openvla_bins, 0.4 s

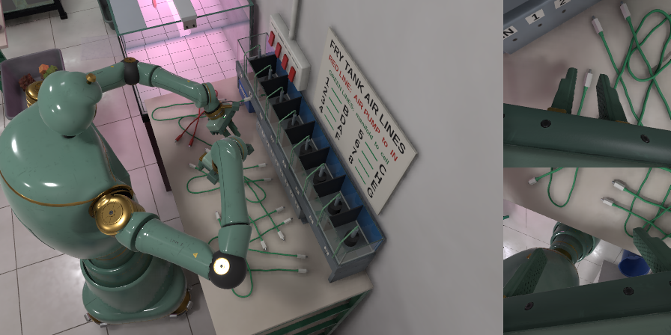R -105 39 1263, -23 37 90, 75 66 -8, 110. L -61 -109 1534, 48 64 61, -41 77 -49, 26. Base. Camera 1351, 2 -53 -85

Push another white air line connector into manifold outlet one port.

128 128 128 128 128 128 255 126 146 148 128 132 132 61 128 128 128
